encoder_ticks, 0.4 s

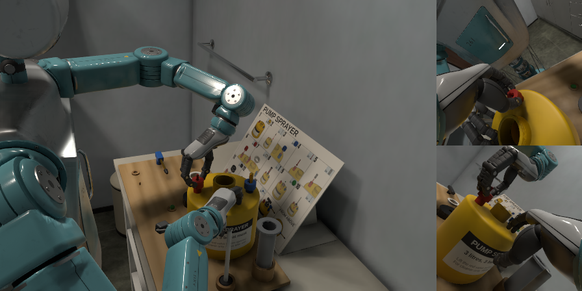R joints 33 42 -58 128 0 -42 47, 449 -40 149, 45 35 -82, 64 52 57, 70, tips 15 4 124, 24 89 125, 7 90 124. L joints 98 18 -98 79 129 -92 -106, 407 63 200, 0 -1 -100, 97 26 -1, 21, tips 22 -29 124, 24 -65 125, 6 -64 125. Torso joints 325. Base. Camera 143 -644 696, 36 81 -47, 92 -39 5
2425,2520,1384,3500,2046,1575,2577,70,15,4,124,24,89,125,7,90,124,3160,2252,936,2951,3514,998,847,21,22,-29,124,24,-65,125,6,-64,125,325,0,0,2048

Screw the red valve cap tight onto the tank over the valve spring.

2435,2516,1367,3476,2073,1564,2569,55,15,5,124,24,89,125,5,74,126,3172,2206,910,2911,3509,944,749,5,12,-49,117,23,-57,123,6,-57,122,326,0,0,2048
